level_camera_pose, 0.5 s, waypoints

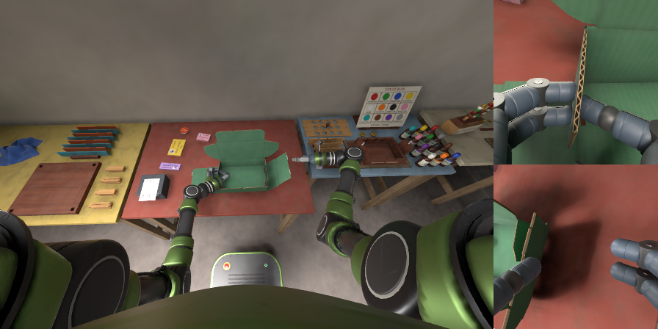R 262 751 493, -56 70 45, 83 44 35, 60, tips 0 -39 138, 12 38 139, -12 38 139. L -147 845 482, 11 48 87, 99 -5 -9, 0, tips 0 7 129, 12 -7 130, -12 -8 130. Base. Camera 881, 0 85 52, 100 0 0
R565688373444570545583544535060t500500500i500500500m500500500 L463711371511548587599495491000t500500500i500500500m500500500 B500500500

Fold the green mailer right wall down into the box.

R561696370445571545583543534060 L463712371511547588599494491000t500483486i500516488m500514492 B500500501
